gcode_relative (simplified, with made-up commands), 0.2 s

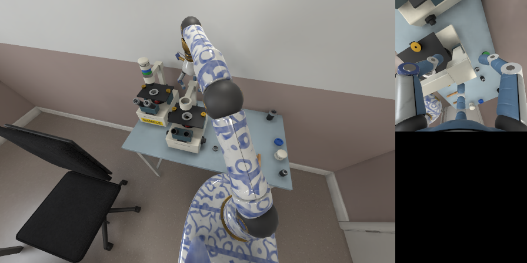R 582 299 287, 13 4 -99, 48 -87 3, 77, tips 0 -47 147, 40 23 146, -40 23 146. Base. Camera 10 165 717, 55 11 -83, 19 -98 0

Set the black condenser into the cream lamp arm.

G91 G1 X0.1 Y0.1 Z3.9 A0.0 B0.0 C0.0 S77.6
